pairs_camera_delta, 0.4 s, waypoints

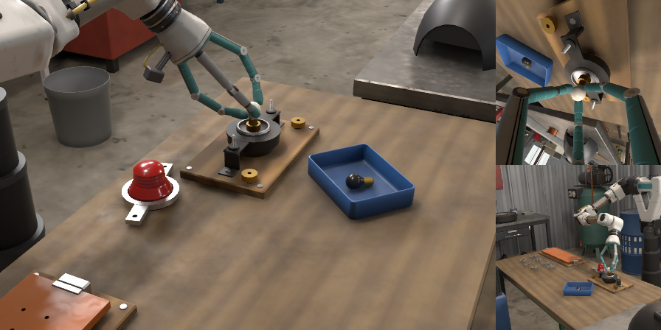R 6 -93 1121, 62 61 49, -28 -41 87, 21, tips 0 -17 199, 15 8 199, -15 9 199. Camera 577, -1 -86 -51

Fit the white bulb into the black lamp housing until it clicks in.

position x=+0 y=+2 z=+1 grip=-15 thumb thumb_x=+0 thumb_y=+3 thumb_z=-1 index index_x=-4 index_y=-2 index_z=-1 middle middle_x=+4 middle_y=-2 middle_z=-1
